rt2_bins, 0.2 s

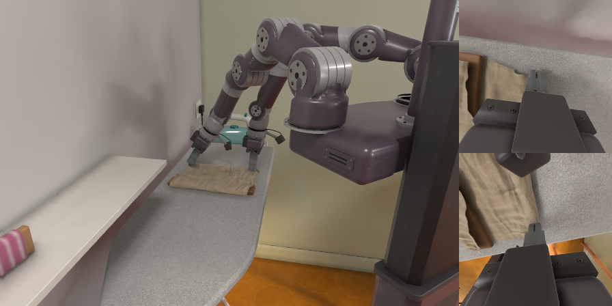R 472 72 909, 7 6 -100, 72 -70 1, 1. L 633 247 912, 37 38 -85, 72 -69 0, 2. Base. Camera -446 689 1410, 81 -46 -37, -49 -87 0

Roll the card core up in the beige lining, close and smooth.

0 121 134 147 128 128 128 255 121 134 146 125 130 128 255 128 128 128
